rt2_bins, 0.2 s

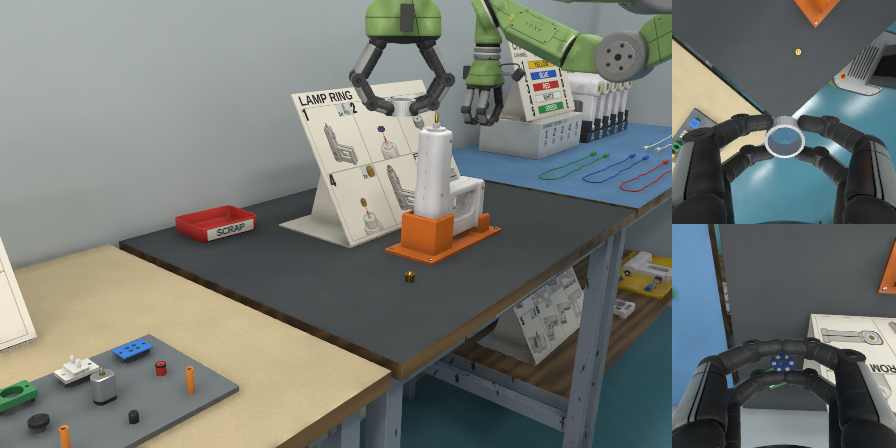R 468 -427 164, 0 -1 -100, 44 90 -1, 0, tips 18 -7 130, 18 4 129, -18 5 130, -18 -6 130. L 594 244 282, 0 0 -100, -98 -21 0, 23, tips 19 20 131, 18 -19 131, -18 -16 131, -18 18 131. Base. Camera 517 1056 399, 18 -93 -31, -98 -19 1

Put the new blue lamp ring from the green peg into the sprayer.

0 140 166 144 128 128 128 255 128 128 128 128 128 128 128 128 128 128 128 128 128 128 128 128 128 128 239 128 128 128 128 128 128 128 128 128 128 128 128 128 128 128
